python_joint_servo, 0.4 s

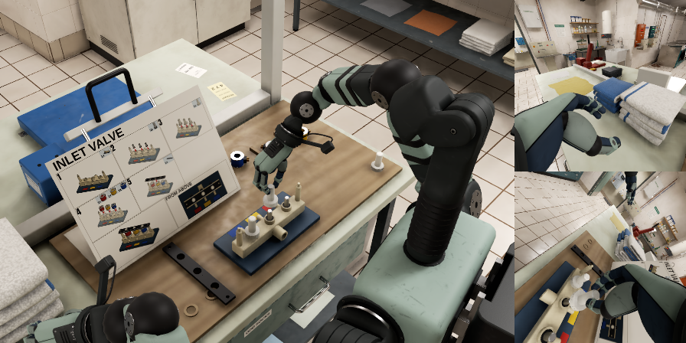R joints 156 -13 -21 114 -64 -22 -46, 438 -102 172, 2 0 -100, 33 95 0, 11, tips 13 27 104, 20 52 105, 5 50 105, -9 37 47. L joints 167 81 52 115 84 17 14, 480 441 268, 63 -31 -71, -45 -89 0, 44, tips 13 -11 104, 19 -67 105, 5 -68 105, -8 -33 56. Torso joints 703. Camera -71 648 1060, 43 -59 -68, -81 -59 0
right.servo_j([2.730, -0.228, -0.368, 1.984, -1.118, -0.377, -0.796])
right.gripper.move(0.011)
right.move_thumb(0.013, 0.027, 0.104)
right.move_index(0.020, 0.052, 0.105)
right.move_middle(0.005, 0.050, 0.105)
right.move_ring(-0.009, 0.037, 0.047)
left.servo_j([2.909, 1.417, 0.908, 2.008, 1.467, 0.301, 0.251])
left.gripper.move(0.044)
left.move_thumb(0.013, -0.011, 0.104)
left.move_index(0.019, -0.067, 0.105)
left.move_middle(0.005, -0.068, 0.105)
left.move_ring(-0.008, -0.033, 0.056)
torso.move(0.703)

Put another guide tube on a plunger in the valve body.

right.servo_j([2.695, -0.240, -0.358, 2.010, -1.106, -0.340, -0.830])
right.gripper.move(0.000)
right.move_thumb(0.012, 0.035, 0.102)
right.move_index(0.019, 0.049, 0.104)
right.move_middle(0.005, 0.047, 0.104)
right.move_ring(-0.009, 0.036, 0.047)
left.servo_j([2.910, 1.418, 0.909, 2.010, 1.469, 0.302, 0.250])
left.move_thumb(0.013, -0.010, 0.104)
